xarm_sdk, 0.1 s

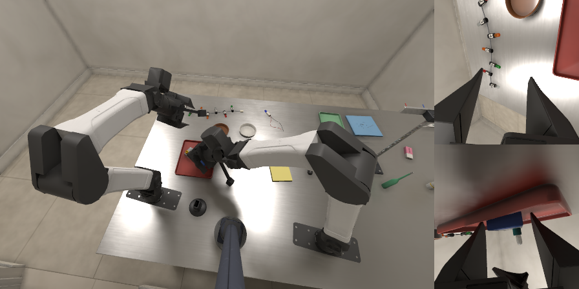R 236 163 17, 27 70 -66, -94 35 -1, 66. L 355 248 134, 59 -7 -80, -79 14 -59, 66. Camera -90 18 635, 55 15 -82, 25 -97 0
right.set_servo_cartesian([235.5, 162.8, 17.3, -179.2, 48.9, -110.0])
right.set_gripper_position(753)
left.set_servo_cartesian([355.1, 247.5, 133.7, -143.5, 1.9, -98.9])
left.set_gripper_position(749)

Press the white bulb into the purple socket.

right.set_servo_cartesian([233.8, 158.1, 27.8, -179.2, 48.5, -110.0])
left.set_servo_cartesian([355.1, 247.4, 133.7, -143.5, 1.9, -98.9])
left.set_gripper_position(748)
